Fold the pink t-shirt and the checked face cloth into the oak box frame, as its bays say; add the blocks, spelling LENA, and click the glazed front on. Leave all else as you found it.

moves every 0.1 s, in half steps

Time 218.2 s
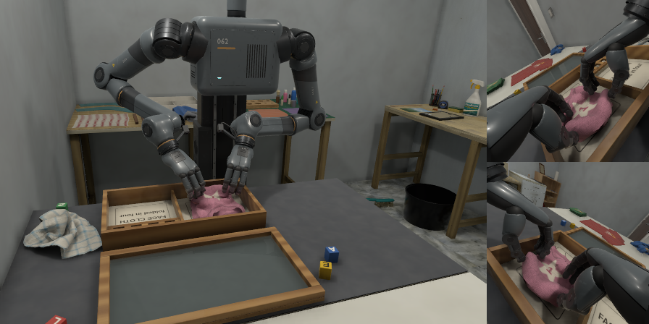C521 R473618503523597511560495420029t517524624i526569625m506569625r485570621e390548581 L498619515476597495499505600028t517475624i526431624m506431624r485431621e576582602

R500450500e498454499 L500448500e499458498
R500454500e498456499 L500454500e498458499
R500458500e500458500 L500458500e500458500
R500458500e500460500 L500460500e500458500
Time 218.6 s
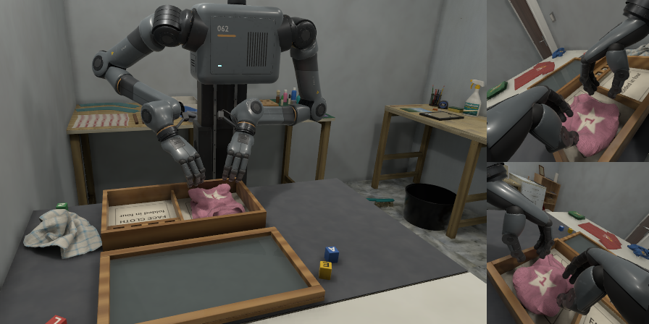C521 R473607503523597511560495420029t517524624i526569625m506569625r485570621e389538581 L498608514476597495499505600028t517475624i526431624m506431624r485431621e576572602

R502458501e500458500 L500458500e500460500
R502464501e502462501 L500464500e500460500
R500478500e504470499 L500478500e502464501
Re502486501 Le502480501
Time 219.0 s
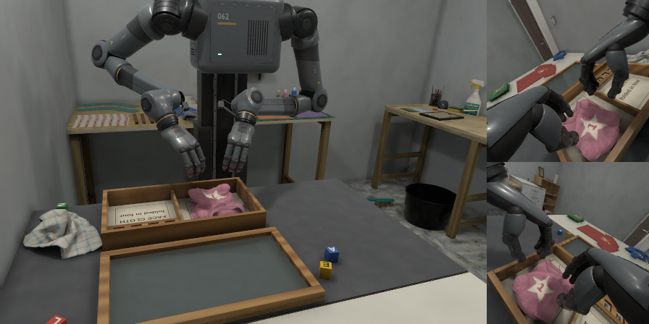C521 R474600503523597511560495420029t517524624i526569625m506569625r485570621e390530581 L498601514476597495499505600028t517475624i526431624m506431624r485431621e576564602

hold
hold
hold
hold
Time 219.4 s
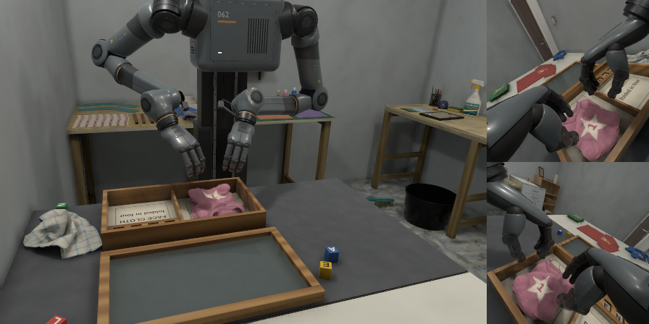C521 R473600503523597511560495420029t517524624i526569625m506569625r485570621e390530581 L498601514476597495499505600028t517475624i526431624m506431624r485431621e576563602

R490496491499502502500t500497500i500503500m500503499r500503500 L501498498501500498500t500505500i501494500m500495500r499494500
R478496482499504502500 L501500498501498496500t500511500i501489500m500489500r499490500
R466496470501506502500m500502500r500502500 L499502496503494497500t500516500i501484500m500485500r499485500
R456496462501506504500 L498502493503492495500t500518500i502483500m500484500r499484500
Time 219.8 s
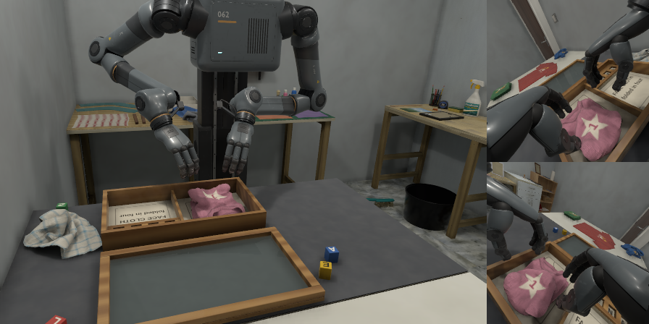C521 R468599499521597510557496418034t517521624i526572625m506572625r485572621e388528579 L498601514478597495496504600053t517487624i527418624m506419625r484419621e574564602

R448494455500508506500 L498504491504492493500t500515500i501486500m500486500r499486500
R443496450500510506500 L496506493504492493500
R439496449500510506500 L498508493504490493500
R441498449498508506500 L496510491504490493500
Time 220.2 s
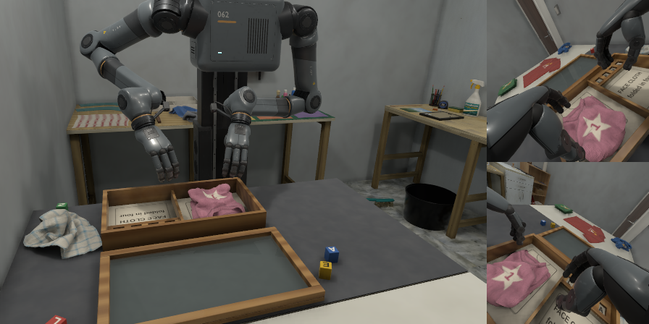C521 R456598488518598509552499415034t517521624i526572625m506572625r485572621e384524573 L498603512484599497489501599076t517500624i528407624m506408625r483408621e569565600

R440500451498508506500 L496510491504490493500r500499500
R441500449500510506500 L496510491504490493500
R441500449500510506500 L496512491502492492500
R440502451498508506500 L495514488502492492500
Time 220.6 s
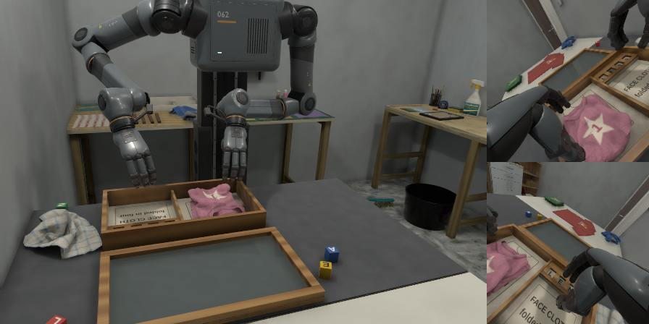C521 R443598477514599508546500411034t517521624i526572625m506572625r485572621e381520567 L497606510490599498483500599076t517500624i528407624m506407625r483407621e564567597

R440504451497508505500 L494518490502492494500
R440508451497510505500 L492520490502492494500
R440510451498510506500 L492522490502492494500
R440510451497508505500 L492524490502492494500
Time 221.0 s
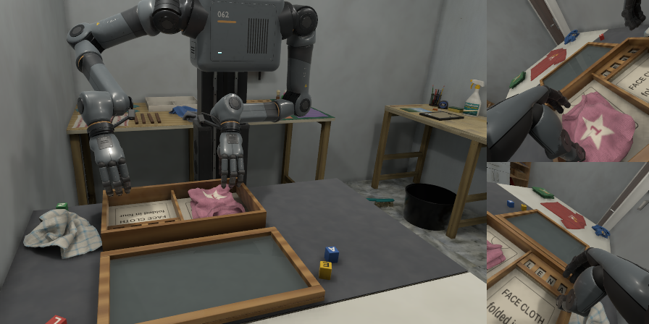C521 R429600466511599506540500408034t517521624i526572625m506572625r485572621e380518562 L496610508494600499477500597076t517500624i528407624m506407625r483407621e559568594

R440512451497508505500 L493526488502490494500
R442514452498508506500 L491528487502492494500
R448514455498508506500 L490528489501492496500
R452514461497508505500 L490526489501492496500
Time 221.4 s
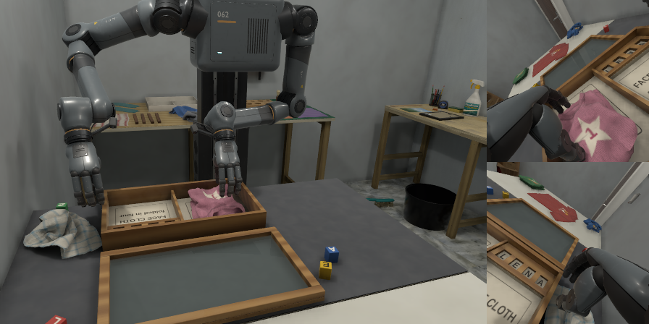C521 R417603456508600503535500406034t517521624i526572625m506572625r485572621e379518555 L494616505498600500470500595076t517500624i528407624m506407625r483407621e554568591

R463512469 L494520492501494496500
R475508479499504502500 L495514495
R487502488 L499508498
L500502500500500500500
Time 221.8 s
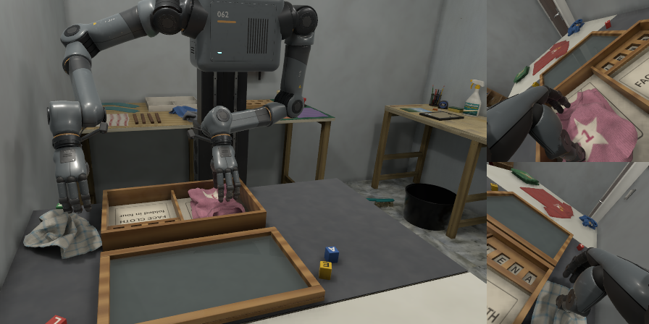C521 R412604452507600503532500405034t517521624i526572625m506572625r485572621e379518552 L493619504500600500468500595076t517500624i528407624m506407625r483407621e551568589

hold
hold
L500508500
L499518498502500501500
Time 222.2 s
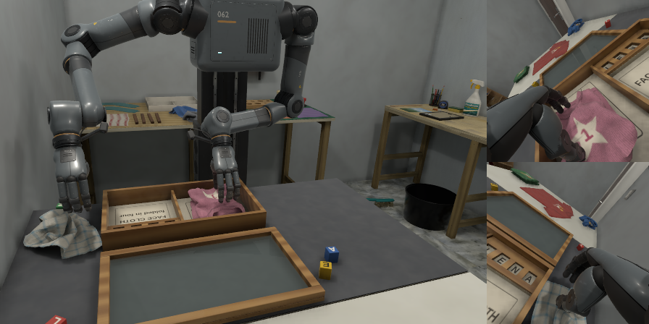C521 R412604452507600503532500405034t517521624i526572625m506572625r485572621e379518552 L493620504500600500468500595076t517500624i528407624m506407625r483407621e551568589

L499520496
L501518498502500501500
L501520498502500501500
L501520498502500501500
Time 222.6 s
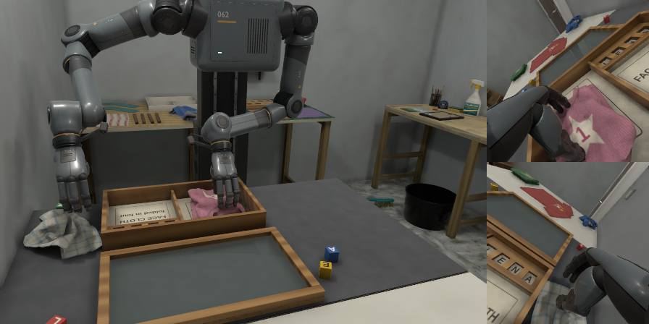C521 R412604452507600503532500405034t517521624i526572625m506572625r485572621e379518552 L493625504499600502468498595076t517500624i528407624m506407625r483407621e550568588

L501520498502500501500
L501518498502500501500
L501512498
hold
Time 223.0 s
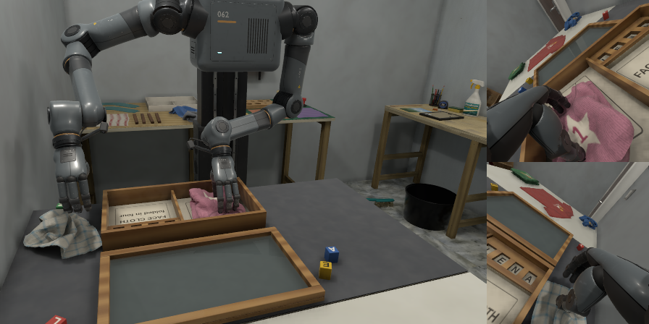C521 R412604452507600503532500405034t517521624i526572625m506572625r485572621e379518552 L493627503499600503468497595076t517500624i528407624m506407625r483407621e550568587

hold
hold
hold
R500500500
Lt500499500
Li500500501
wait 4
Li500500499
hold
hold
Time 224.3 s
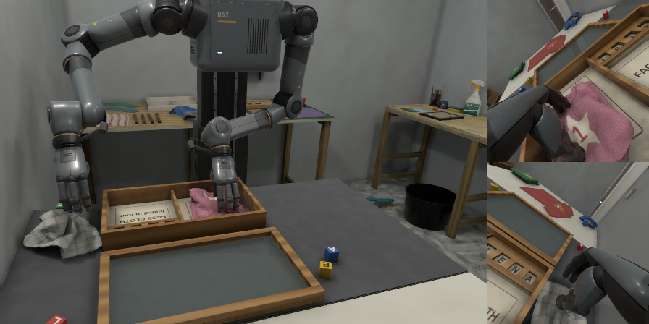C521 R412604452507600503532500405034t517521624i526572625m506572625r485572621e379518552 L493628503499600503468497595076t517499624i528407625m506407625r483407621e550568587

hold
L500504500
L500508500
L501510498
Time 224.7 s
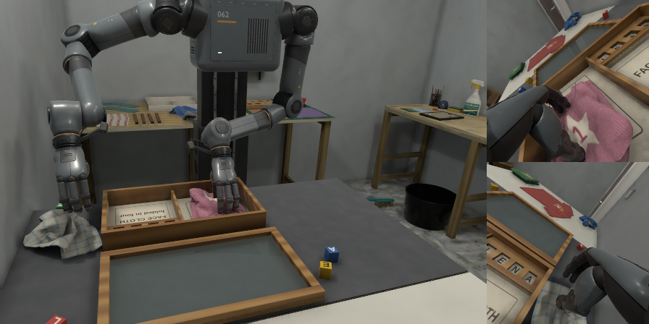C521 R412604452507600503532500405034t517521624i526572625m506572625r485572621e379518552 L493628503499600503468497595076t517500624i528407624m506408624r483407621e550568587

L501510496t500500499e506500491
L501508490502502501500m500499500
L500508485502504501500
L499508481502506501500
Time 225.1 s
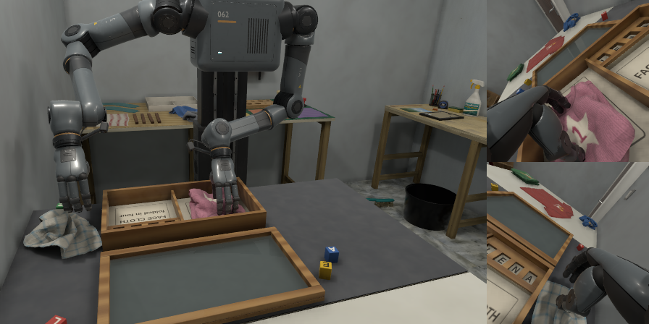C521 R412604452507600502532500405034t517521624i526572625m506572625r485572621e379518552 L492628501499600503470497595076t517500623i528408624m506408624r483407621e550568585

L499508481502506501500t500498501
L500508484502506501500i500499501m500498501r500500499
L500508485i500498501
L501508490502504501500
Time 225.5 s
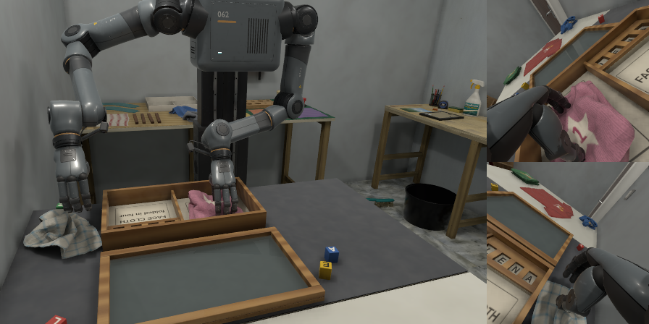C521 R412604452507600502532500405034t517521624i526572625m506572625r485572621e379518552 L492628498499600503473497596076t516500623i528408625m506407625r483407621e550568582

L502508492i500498500m500498500
L502508494502502501500r500500501
Lt501498501
Li500499499
hold
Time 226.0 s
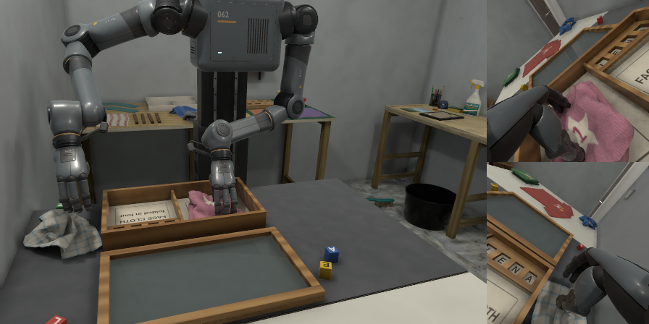C521 R412604452507600502532500405034t517521624i526572625m506572625r485572621e379518552 L492628497499600503475497597076t517500624i528407625m506407625r483407621e550567582

Lt501496500i500498500m500501500r500504500
Lt500493500i500501501m500502500
Lt500489500i500504501m500503500
R501504496500498500500t500502500m500499500r500497500 L502506501t500491500m500503500r500503500
R502512492500496500500t500508499i500497500m500498500 L501500502500500500500t500495500r500503500
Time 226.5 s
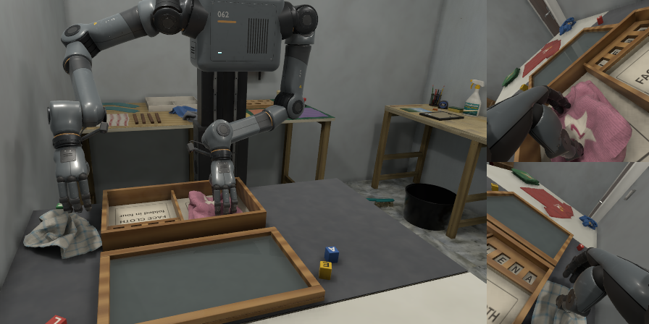C521 R412605452507600503533500406034t517521624i526572625m506572625r485572621e379518552 L492628497499600503475497597068t516493624i528408625m506409624r484410621e550567582

R503520488500492500500t500503500i500498500m500497500r500498500 L501492502i500502500m500503500r500504500
R502526486500488500500t500505499i500498499m500498499r500499500 L501484502498500499500t501500500r500504500
R502532484501486498500t500498500i500499500m500499500 L501474502t500501500
R502534484501484498500 L499468502498500499500i500500499m500501500r500502500
